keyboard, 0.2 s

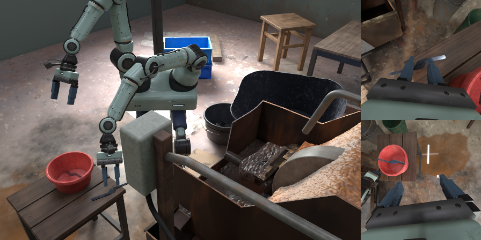R -501 714 1170, -22 87 -45, -84 7 53, 94. L -272 930 894, 8 79 -61, -99 0 -13, 35. Camera 1007, 0 58 82, 100 0 0

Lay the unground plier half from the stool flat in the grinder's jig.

L> a1 f10 s3
